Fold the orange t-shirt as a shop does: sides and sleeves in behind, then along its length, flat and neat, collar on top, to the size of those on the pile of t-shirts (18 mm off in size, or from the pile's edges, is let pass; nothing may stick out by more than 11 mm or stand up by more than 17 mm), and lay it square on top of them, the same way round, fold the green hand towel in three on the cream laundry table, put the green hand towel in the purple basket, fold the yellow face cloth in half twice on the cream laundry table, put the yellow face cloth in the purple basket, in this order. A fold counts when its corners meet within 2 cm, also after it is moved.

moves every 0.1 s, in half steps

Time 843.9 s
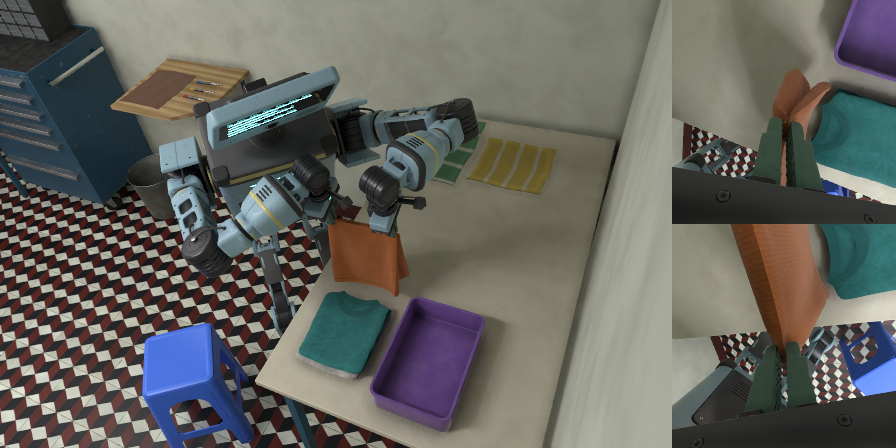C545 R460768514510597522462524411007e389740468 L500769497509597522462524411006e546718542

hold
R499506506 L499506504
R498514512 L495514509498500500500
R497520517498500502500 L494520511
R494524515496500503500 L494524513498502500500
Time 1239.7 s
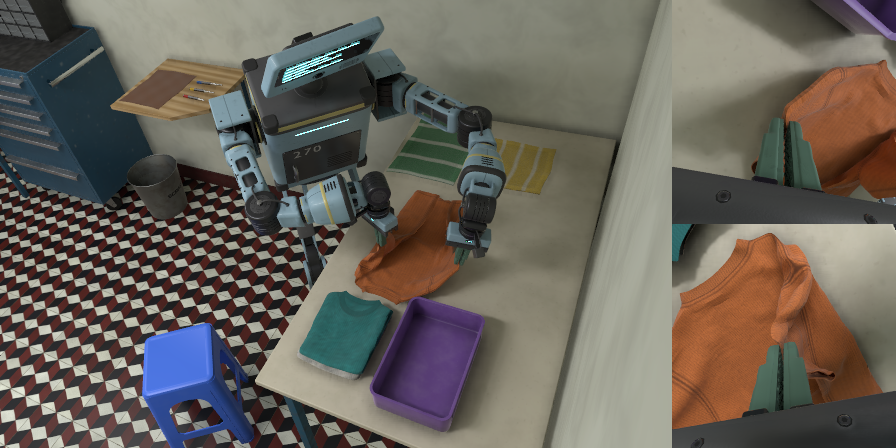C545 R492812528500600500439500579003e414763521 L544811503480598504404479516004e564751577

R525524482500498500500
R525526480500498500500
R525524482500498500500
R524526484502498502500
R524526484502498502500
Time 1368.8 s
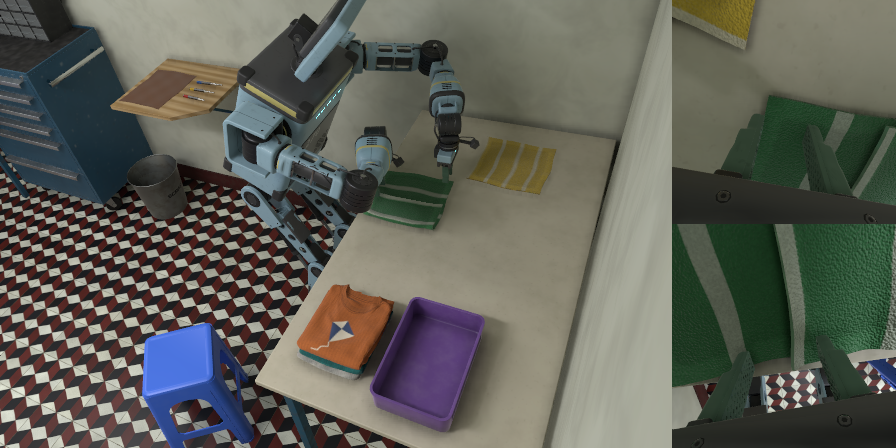C545 R491834614498600493467493406059e478769542 L551831617498600496463495407037e547759694

R505478534500508500494
R509482541500508500500
R513490544500508500495
R514496548
R516500548502502500495
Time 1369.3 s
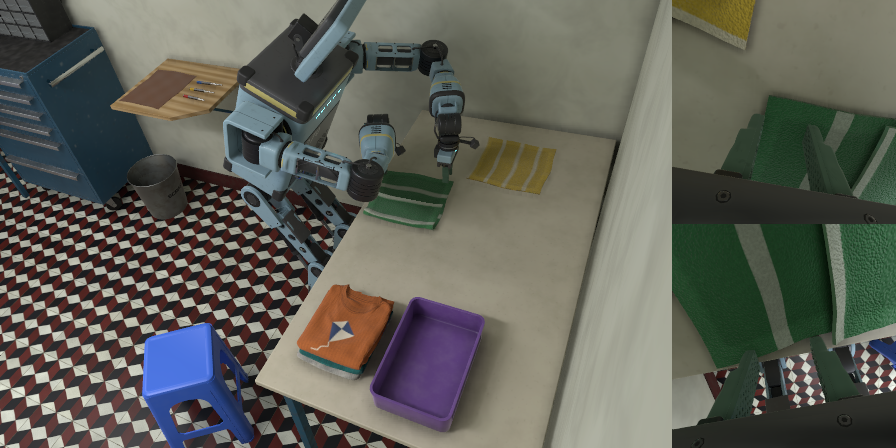C545 R494831626497600494462493408043e483769552 L551831617498600496463495407037e547759694

R518502550
R518504550502500500496
R518504546
R517504540502500498500
R513502532
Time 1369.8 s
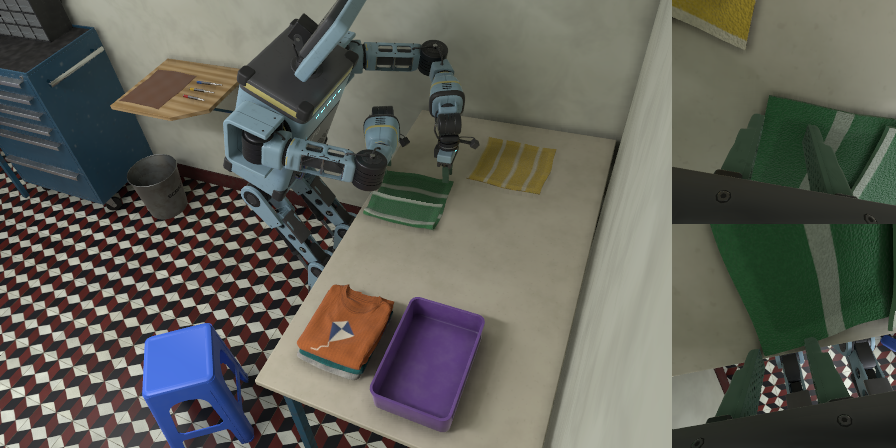C545 R498832639498600495461495408039e486770564 L551831617498600496463495407037e547759694

R510502523
R504502512
R503502504500500500497
R500500500
hold
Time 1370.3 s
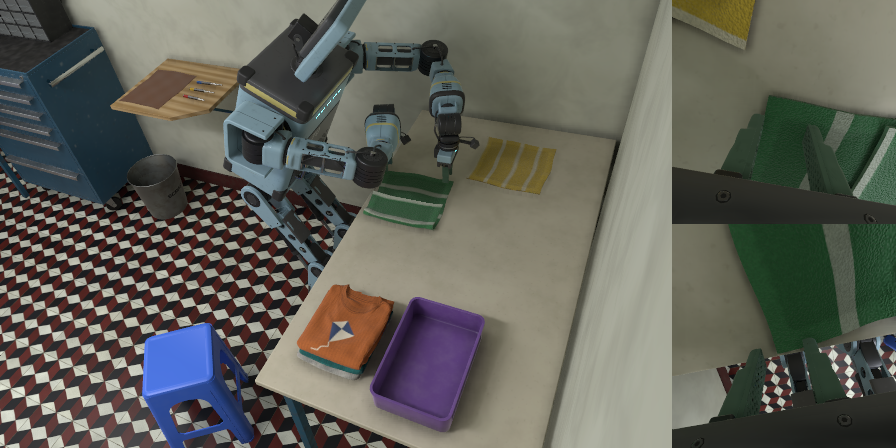C545 R499832641498600495462495408036e486770567 L551831617498600496463495407037e547759694

hold
hold
R500512500500502500500 L506512499498504500500
R498524498498504500500 L510524500498506500500
R498526498 L506528501498504500500
R500522500498502502500 L502522498498502500500
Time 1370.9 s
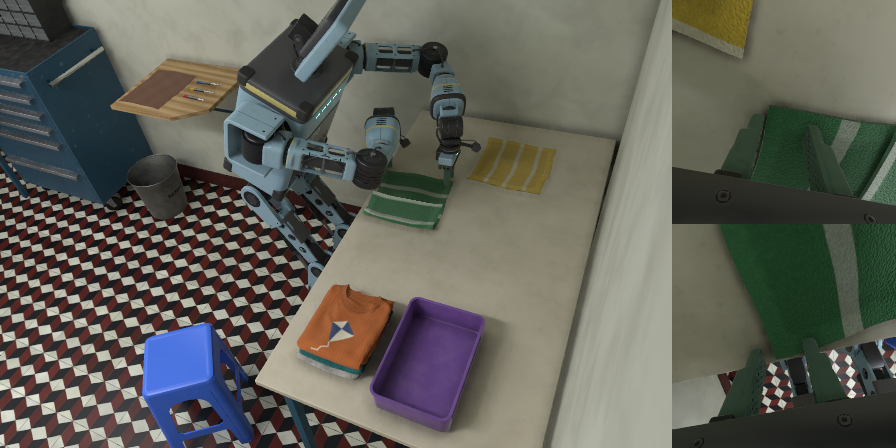C545 R499836641498600494460494409036e486772568 L552835617497600494460494408037e547761694

R500518500 L500518500
R500512500 L500512500
R500508500 L500508500
R500506500500500500496 L500506498498500500494
hold
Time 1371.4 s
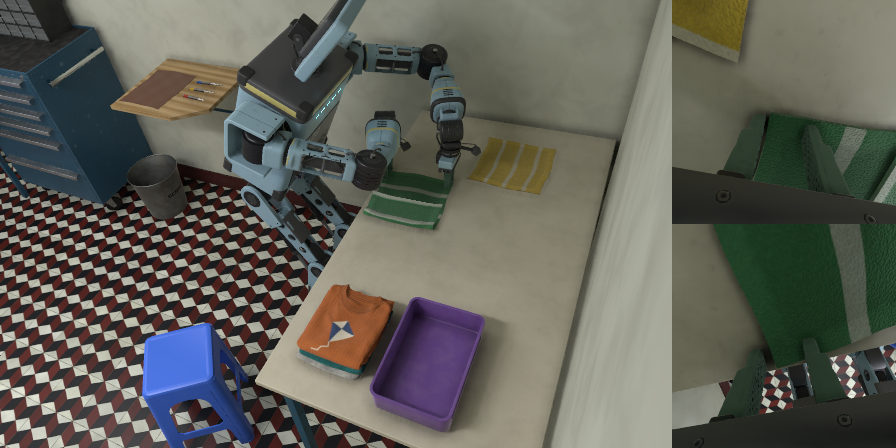C545 R499839641497600494459493409035e485773569 L552839617497600494460493409031e547763694

R500504500498500500491 L500500502498500500494
L500500502
R500504502498500500495 L500502500498500500495
hold
R500504500498500500494 L502500500498500502495
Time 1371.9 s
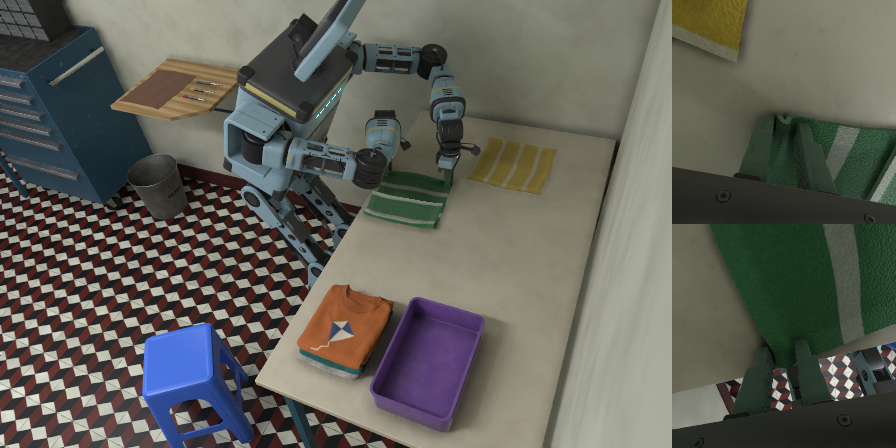C545 R499839641497600492460491409022e486773570 L552839617497600492460492409020e547763695

hold
R500504500498500502496 L500500502498500500496
L500500500496500501500
hold
R500504500500500500500
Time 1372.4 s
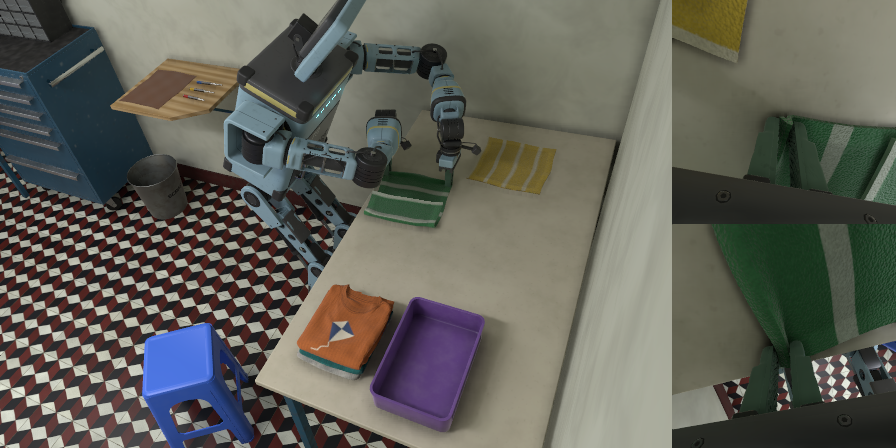C545 R499839641495599490460489409013e486773571 L552839617496599490460489409011e546763696

hold
R500504500500500500494 L500502500500500500494
R500504502500500500494 L500500500500500500494
R500504502
hold
